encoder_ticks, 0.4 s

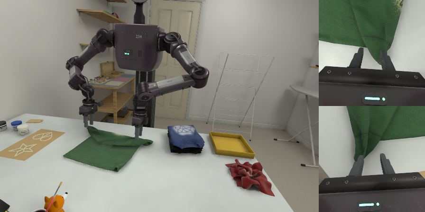R joints 13 49 -46 111 -72 -50 32, 333 -204 68, 10 0 -99, 99 0 10, 40. L joints 48 42 -88 107 -67 -42 57, 344 130 68, 10 0 -99, -99 -1 -10, 40. Torso joints 827. Base. Camera 1106 424 548, -91 -22 -34, -26 96 7
2190,2611,1525,3310,1234,1477,2409,40,2595,2524,1049,3269,1280,1573,2692,40,827,0,0,2048

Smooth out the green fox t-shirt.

2309,2527,1459,3205,1120,1523,2491,40,2621,2424,1068,3147,1213,1653,2703,40,827,0,0,2048
